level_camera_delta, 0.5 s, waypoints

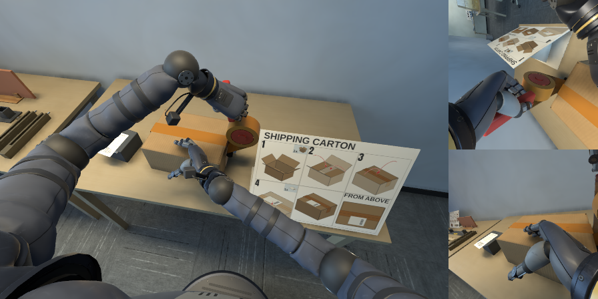R -161 545 379, -82 53 23, 11 -25 96, 96, tips 15 -12 123, 21 105 125, 4 107 125, -12 106 122, -25 103 103. L 19 418 455, 12 78 62, -88 -21 42, 16, tips 18 -30 125, 16 -64 126, 3 -59 126, -12 -52 120, -28 -55 109. Base. Head 12 53. Camera 694, 0 79 61, 100 0 0

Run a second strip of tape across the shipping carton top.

R499510499495500501500t499500500i500501499m500500500r497501499l495488505 L497500502501500502485t491463481i503527489m501506498r500500501l500500500 B500500500
